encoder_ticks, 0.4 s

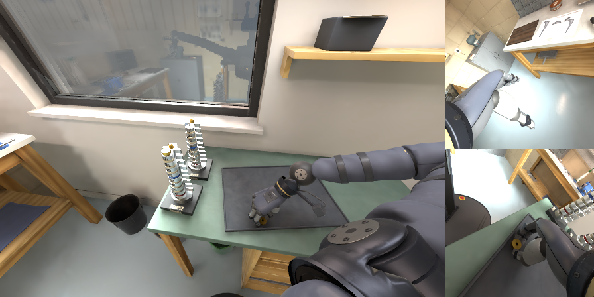R joints 23 101 -56 134 113 -35 -64, 282 -287 20, 0 0 -100, 21 98 0, 19, tips 15 31 123, 24 67 125, 6 62 124, -10 40 64, -21 39 58. L joints 131 63 -122 60 -115 103 -95, 494 671 309, 0 0 -100, 18 -98 0, 96, tips 15 12 123, 21 -104 125, 4 -107 125, -12 -107 122, -28 -104 102. Torso joints 648. Base. Head -29 39. Camera 126 -41 551, 68 -37 -63, -48 -88 0
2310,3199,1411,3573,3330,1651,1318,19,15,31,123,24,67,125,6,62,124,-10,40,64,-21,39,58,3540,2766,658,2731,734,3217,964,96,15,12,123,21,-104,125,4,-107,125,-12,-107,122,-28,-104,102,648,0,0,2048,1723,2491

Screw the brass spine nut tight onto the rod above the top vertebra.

2310,3199,1407,3572,3333,1655,1311,3,17,44,120,23,58,123,6,57,122,-10,40,60,-20,40,54,3540,2765,658,2731,734,3218,964,96,15,12,124,21,-106,125,4,-107,125,-12,-107,122,-28,-105,102,648,0,0,2048,1724,2491
